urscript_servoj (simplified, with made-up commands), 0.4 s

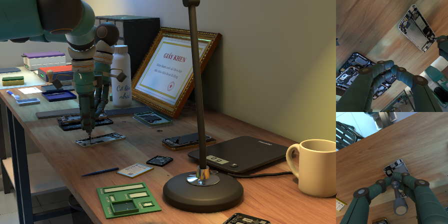R joints 116 52 -91 100 95 -75 1, 504 -88 57, 1 0 -100, 33 95 0, 3, tips 0 -9 145, 12 9 146, -12 13 145. L joints 107 35 -73 60 -77 93 -90, 562 49 56, -29 -12 -95, -70 -65 29, 0, tips 0 6 145, 12 -4 146, -12 -3 146. Torso joints 381. Base. Camera 172 -1256 391, 43 87 -25, 90 -45 -2
right: servoj([2.0269, 0.9121, -1.5885, 1.7507, 1.6520, -1.3011, 0.0224])
right: rq_move(248)
right: set_thumb([0.000, -0.009, 0.145])
right: set_index([0.012, 0.009, 0.146])
right: set_middle([-0.012, 0.013, 0.145])
left: servoj([1.8635, 0.6125, -1.2765, 1.0414, -1.3474, 1.6176, -1.5784])
left: rq_move(255)
left: set_thumb([0.000, 0.006, 0.145])
left: set_index([0.012, -0.004, 0.146])
left: set_middle([-0.012, -0.003, 0.146])
set_torso([0.381])
set_base([0.000, 0.000, 0.0000])

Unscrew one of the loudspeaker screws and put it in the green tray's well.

right: servoj([2.0244, 0.9106, -1.5901, 1.7490, 1.6505, -1.2994, 0.0217])
right: rq_move(255)
right: set_thumb([0.000, 0.011, 0.134])
right: set_index([0.012, -0.001, 0.142])
right: set_middle([-0.012, -0.010, 0.134])
left: servoj([1.8637, 0.6117, -1.2765, 1.0399, -1.3473, 1.6180, -1.5792])
left: set_thumb([0.000, 0.004, 0.144])
left: set_index([0.012, -0.002, 0.145])
left: set_middle([-0.012, -0.002, 0.146])
